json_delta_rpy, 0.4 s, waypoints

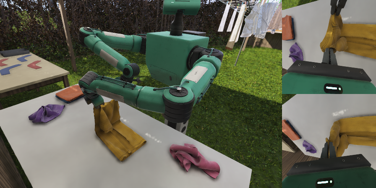R 440 -79 1006, 26 -37 -89, -6 91 -40, 4. L 569 -67 1009, -22 -40 -89, -5 92 -40, 3. Base. Camera 814 582 1461, -57 -66 -49, -77 64 3

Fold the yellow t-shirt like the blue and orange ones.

{"right": {"position": {"x": 1.7, "y": -32.6, "z": 0.2}, "rotation": {"roll": -0.1, "pitch": 0.0, "yaw": 0.0}, "grip": 0.00}, "left": {"position": {"x": 1.2, "y": -33.6, "z": 0.2}, "rotation": {"roll": 0.0, "pitch": 0.1, "yaw": 0.0}, "grip": 0.00}, "base": {"forward": -2.8, "left": 29.2, "turn_left": 0.1}}
